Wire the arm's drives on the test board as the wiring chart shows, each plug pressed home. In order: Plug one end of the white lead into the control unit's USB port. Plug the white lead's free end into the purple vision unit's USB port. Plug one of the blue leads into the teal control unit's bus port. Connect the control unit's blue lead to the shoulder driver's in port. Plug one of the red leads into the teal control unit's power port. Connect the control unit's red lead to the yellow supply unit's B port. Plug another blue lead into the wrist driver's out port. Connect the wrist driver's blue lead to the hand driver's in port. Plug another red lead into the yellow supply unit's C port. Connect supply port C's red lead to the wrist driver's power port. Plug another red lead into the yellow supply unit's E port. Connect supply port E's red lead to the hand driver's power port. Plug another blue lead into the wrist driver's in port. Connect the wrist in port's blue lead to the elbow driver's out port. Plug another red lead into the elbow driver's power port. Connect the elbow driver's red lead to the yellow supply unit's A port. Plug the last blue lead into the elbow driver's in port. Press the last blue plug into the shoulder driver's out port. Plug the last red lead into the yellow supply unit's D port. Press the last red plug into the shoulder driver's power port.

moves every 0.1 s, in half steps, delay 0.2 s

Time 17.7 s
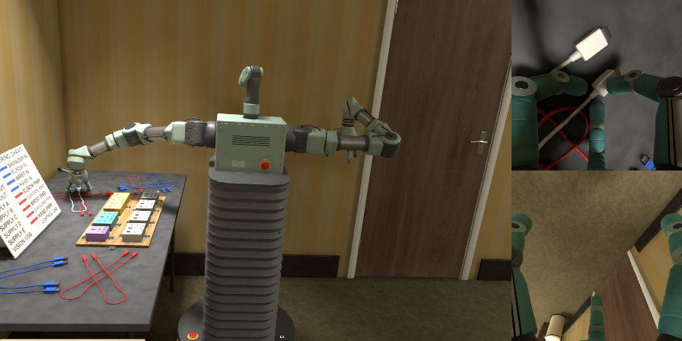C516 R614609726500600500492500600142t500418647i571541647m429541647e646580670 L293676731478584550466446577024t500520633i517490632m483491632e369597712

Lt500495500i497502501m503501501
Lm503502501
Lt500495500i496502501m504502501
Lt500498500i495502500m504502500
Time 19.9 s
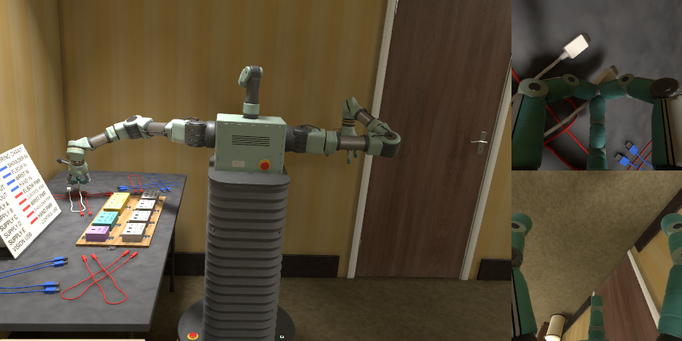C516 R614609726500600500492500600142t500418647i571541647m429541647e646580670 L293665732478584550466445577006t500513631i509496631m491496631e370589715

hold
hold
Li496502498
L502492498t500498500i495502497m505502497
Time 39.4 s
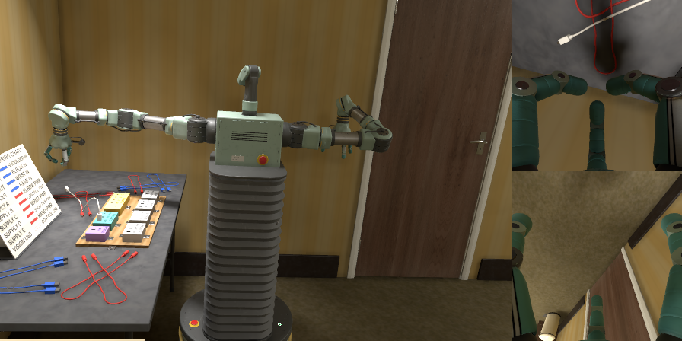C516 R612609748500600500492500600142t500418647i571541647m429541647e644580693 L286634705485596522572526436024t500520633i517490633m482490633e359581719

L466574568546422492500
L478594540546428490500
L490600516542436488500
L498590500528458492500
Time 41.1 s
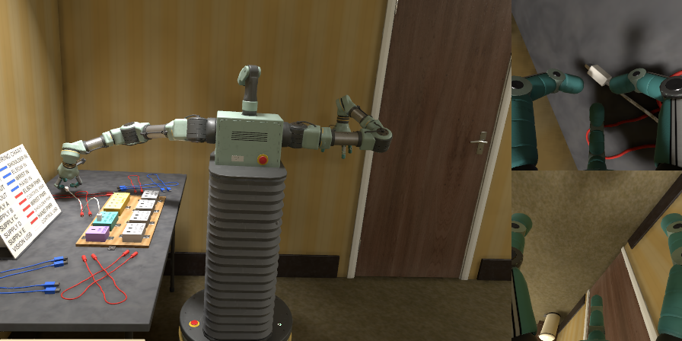C516 R612609748500600500492500600142t500418647i571541647m429541647e644580693 L281670728467584543594527519032t500524633i521488633m479488633e363598724

L502520500
L502516500
L502512498
hold
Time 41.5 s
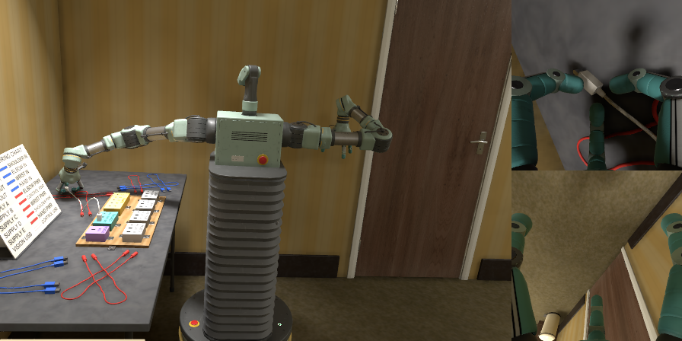C516 R612609748500600500492500600142t500418647i571541647m429541647e644580693 L281675728467584543594527519032t500524633i521488633m479488633e363602724

hold
hold
Lt500495500i496502499m503503500
Li495503499m504503500
Lt500495500
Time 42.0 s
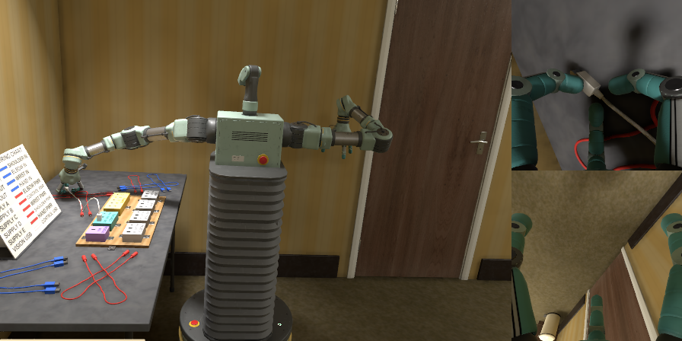C516 R613610748500600500492500600142t500418647i571541647m429541647e644580693 L282676728467584543594527520031t500523632i521488633m480488632e363603724

Lt500497500i500501500m504503500
Lt500497500i501500500m504503500
Lm504502500
Lt500497500m504502500
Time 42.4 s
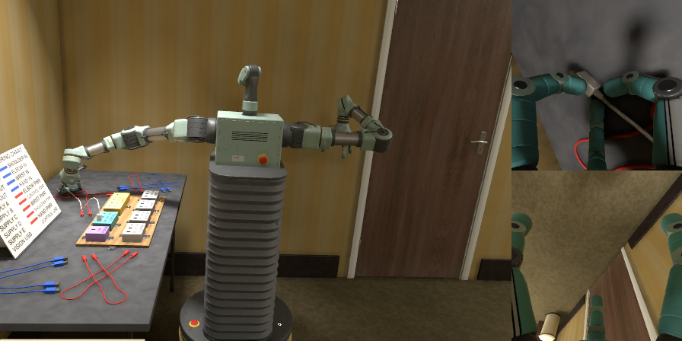C516 R613609748500600500492500600142t500418647i571541647m429541647e644580693 L282676728467584543594527520021t500517632i518490632m485491632e363603724

L500502500t500497501m504502500
Lt500497501i500499501m504502500
Lt500496500i500499501m504503500
Lt500496500m499500500
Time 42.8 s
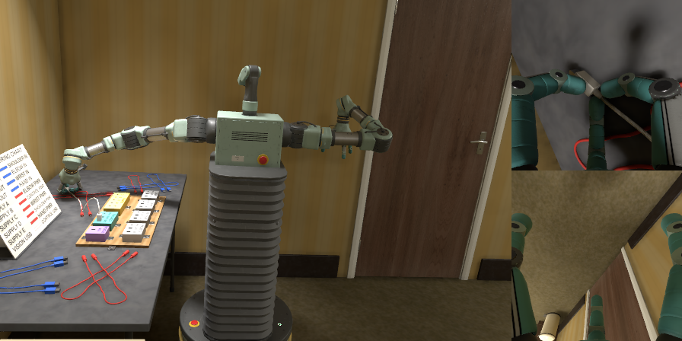C516 R613609748500600500492500600142t500418647i571541647m429541647e644580693 L282676728467584543594527520016t500513632i519490632m489494633e363603724

Lt500496500i500499501m499500500
Lt500499499i498501500m503502498
Lt500497497i495503498m507504496
hold
L500500500
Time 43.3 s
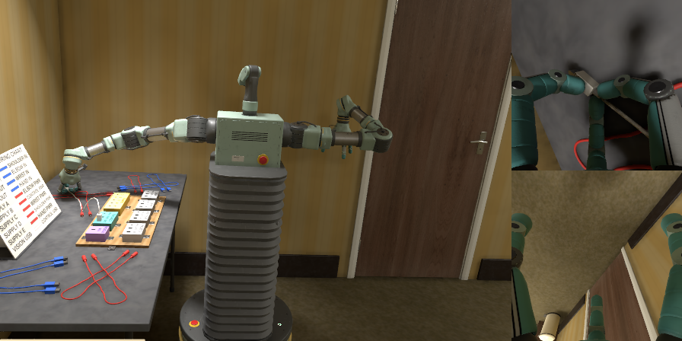C516 R613610748500600500492500600142t500418647i571541647m429541647e644580693 L282676728466584543594528520013t500510633i519489632m490494633e363603724

L502496500
L502490500
L500482500
L500472498t500498498m505503497
L500460498t500499499i500500501m503503498
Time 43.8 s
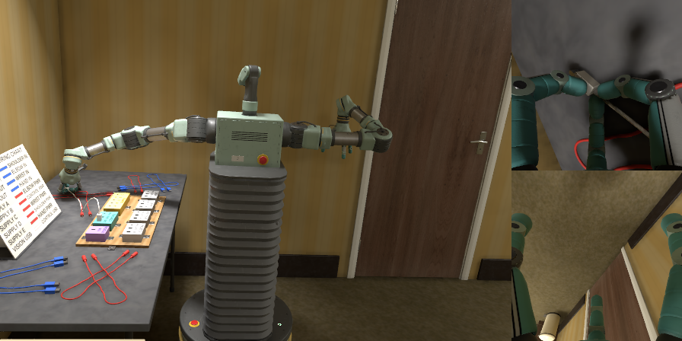C516 R612609748500600500492500600142t500418647i571541647m429541647e644580693 L282676728467584543594527519011t500510632i517490631m491495632e364603724

L502446498t500498499
L502438498t500498499
L502454498
L500476498
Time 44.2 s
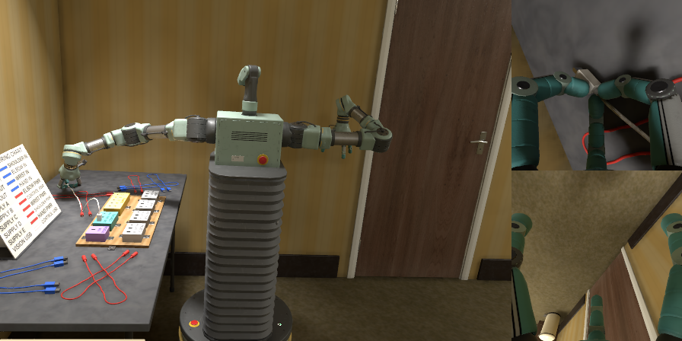C516 R612609748500600500492500600142t500418647i571541647m429541647e644580693 L282670728467584543594527519009t500510632i516491631m492495632e364598726

hold
hold
hold
L496474476498488498500
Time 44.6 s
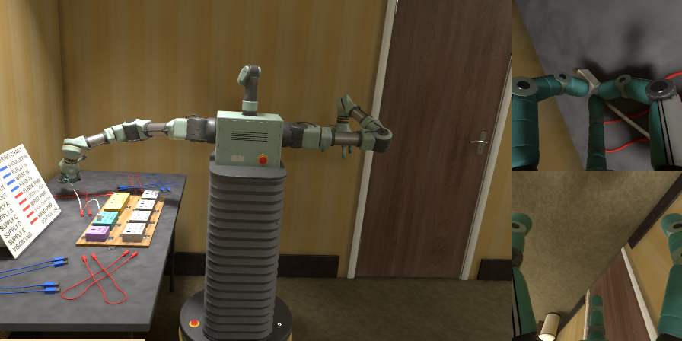C516 R612609748500600500492500600142t500418647i571541647m429541647e644580693 L282664728467584543594527519010t500510632i516491631m492495633e364595727

L492450452498474498500
L488430430496462498500
L488422422498456498500
L486418416498454498500
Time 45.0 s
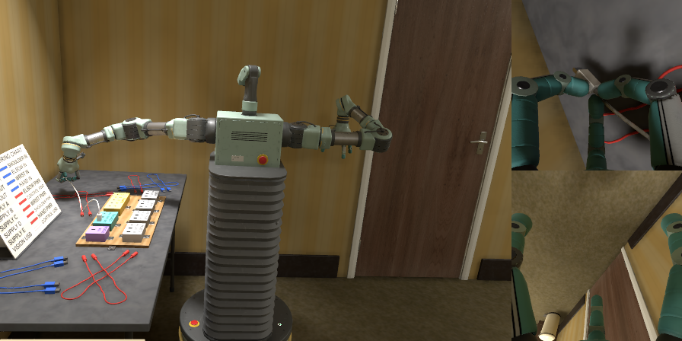C516 R612609748500600500492500600142t500418647i571541647m429541647e644580693 L281661725465585540593527526010t500510632i516491631m492495633e363592728

L484418416500454500500
L484424422500456502500
L486432430502460504500
L490442442502468504500
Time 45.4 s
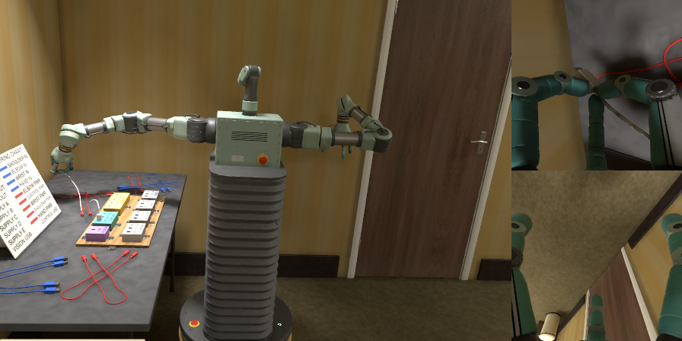C516 R612609748500600500492500600142t500418647i571541647m429541647e644580693 L278646710456585528582526550010t500510632i516491631m492495633e363584728

L492452452502474504500
L496470470500484502500
L498486486
hold
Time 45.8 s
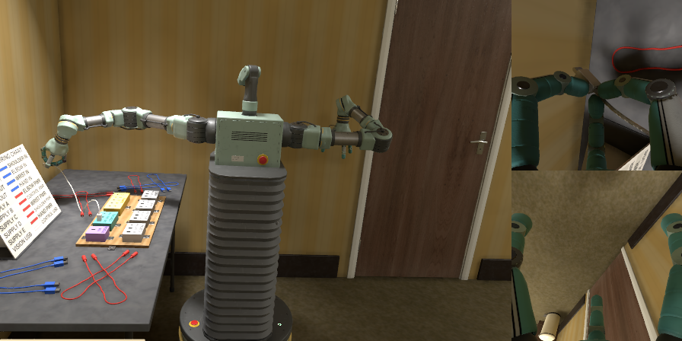C516 R612609748500600500492500600142t500418647i571541647m429541647e644580693 L275636698449584518569527567010t500510632i516491631m492495633e362579727

hold
hold
L502482498m504503498
L502470498t500497498i499500499m505503497
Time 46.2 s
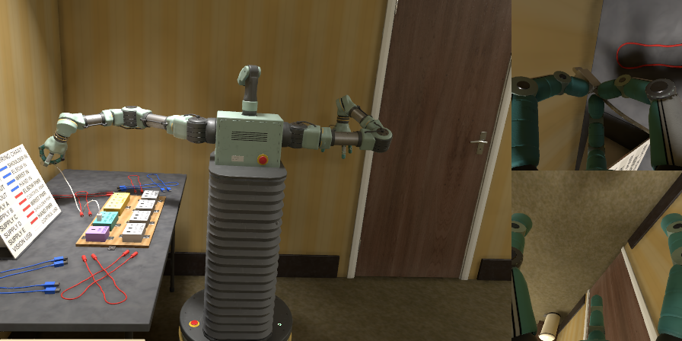C516 R612609748500600500492500600142t500418647i571541647m429541647e644580693 L274634696448584516566527570010t500510632i516491631m492495633e362579727

L502472498
hold
Li499501500
hold
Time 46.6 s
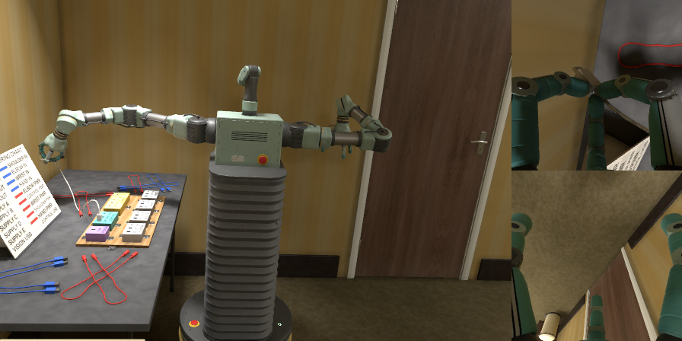C516 R612609748500600500492500600142t500418647i571541647m429541647e644580693 L274631696448584516566527570009t500510632i515491631m492495633e362577727

hold
Lt500496498i499501499m505504496 B499499500
L502496498 B494494500
Lm505504497 B484486501
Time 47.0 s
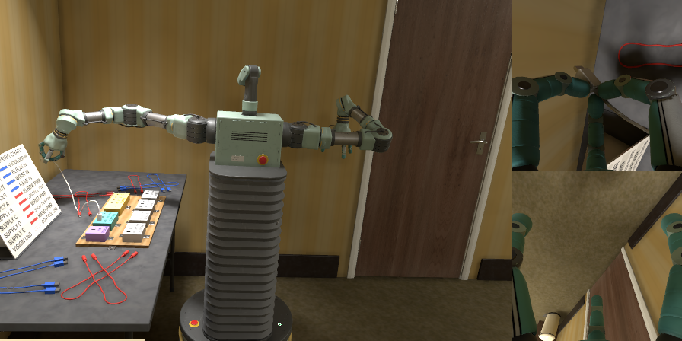C516 R612609748500600500492500600142t500418647i571541647m429541647e644580693 L274630696448584516566527570008t500510632i515492631m493494633e362577727

Lt500496497i498501499m506505496 B473476501
Lt500495497i497501499m507506495 B464468502
Lt500497498i500500501m505504497 B458463502
Lt500496498i500500501 B455460502
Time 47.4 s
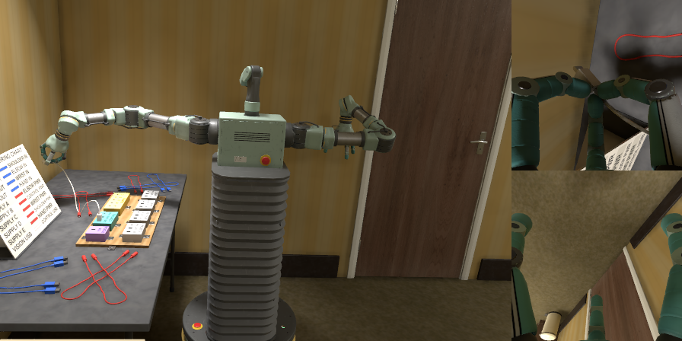C516 R617609743501600499492501600142t500418647i571541647m429541647e650580686 L280631691449584516566527570007t500510632i514492630m493494633e368577721

Lt500495497i499501499m506505495 B455460502
Lt500496498i499500500m505505496 B459464502
B465470501
Lt500495497m506505496 B473477501
